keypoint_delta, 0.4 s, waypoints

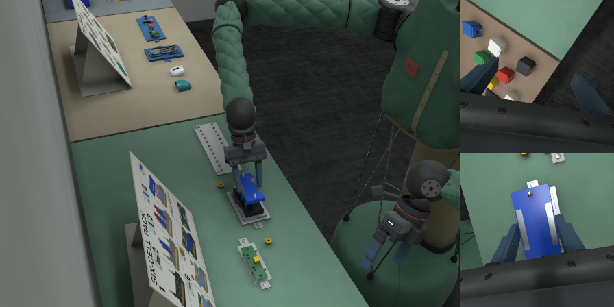R 73 1019 1088, 14 91 -40, -94 0 -34, 53. L 356 912 735, -33 91 -27, 77 42 47, 110. Base. Camera 1886, 1 64 77, 100 -2 0

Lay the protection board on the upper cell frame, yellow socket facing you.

R499497500510500503490500496 L497500501502500498499500503 B500500500
